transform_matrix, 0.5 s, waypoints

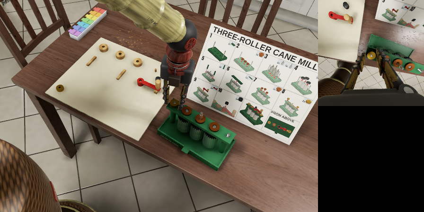R 651 91 154, 0 0 -100, 76 -65 0, 36. Camera 356 -373 898, 26 51 -82, 90 -44 1
matrix: 0.646 0.763 -0.001 0.651 0.763 -0.646 0.004 0.091 0.002 -0.003 -1.000 0.154; gripper: 0.036

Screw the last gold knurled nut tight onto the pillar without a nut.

matrix: 0.564 0.826 -0.004 0.631 0.826 -0.564 0.003 0.111 0.000 -0.005 -1.000 0.187
